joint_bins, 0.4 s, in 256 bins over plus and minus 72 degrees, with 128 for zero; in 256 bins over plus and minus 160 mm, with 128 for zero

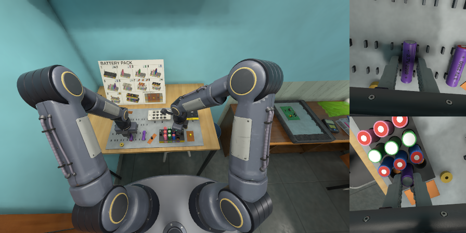R joints -22 47 2 106 -31 40 -21, 420 -35 78, 0 1 -100, 94 -33 0, 17. L joints -3 42 -16 111 -21 26 11, 425 252 23, 0 0 -100, 1 -100 0, 28. Torso joints 538. Base. Camera 46 -1 742, 58 -2 -81, -3 -100 0

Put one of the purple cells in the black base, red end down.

128 129 127 128 127 127 128 73 128 128 128 128 128 128 128 0 128 128 128 128
